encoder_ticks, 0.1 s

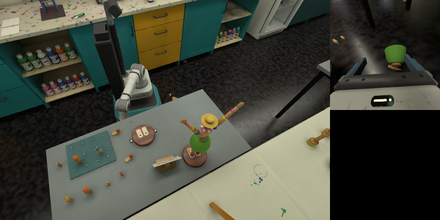R joints 115 85 94 81 57 6, 48 -458 130, 80 -25 -55, -34 -94 -7, 110. Torso joints 55. Base. Camera 6 -1187 1662, 15 55 -82, 97 -24 1
3360,3017,3116,2970,2697,2115,110,55,0,0,2048

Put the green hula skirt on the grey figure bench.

3386,3056,3063,2987,2705,2094,110,55,0,0,2048
